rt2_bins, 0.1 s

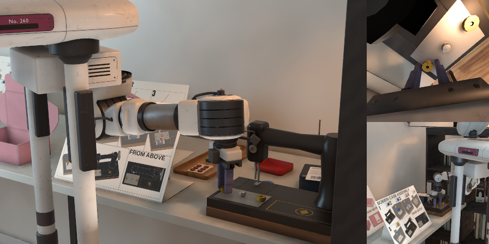R 564 -59 925, 1 -1 -100, -15 -99 0, 32. Base. Camera -306 -1258 1505, 50 82 -26, 85 -52 0

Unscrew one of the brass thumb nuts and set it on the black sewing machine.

0 128 128 128 128 128 86 182 128 128 128
